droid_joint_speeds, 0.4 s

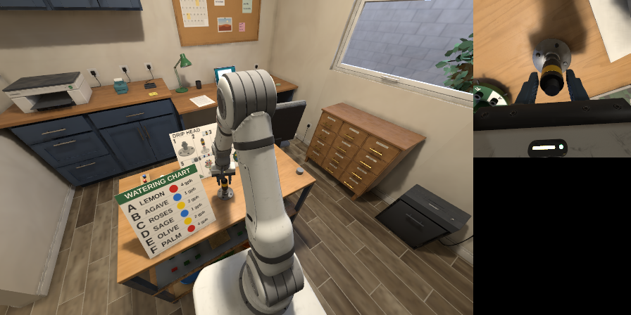R joints 1 26 122 0 32 -166, 497 -6 100, 0 0 -100, 25 97 0, 43. Torso joints 506. Base. Camera 1 120 743, 68 -27 -68, -36 -93 0

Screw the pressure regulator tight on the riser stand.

[0.00, 0.00, 0.00, 0.00, 0.00, 0.00, 0.74, 0.000, 0.000, 0.000, 0.000]
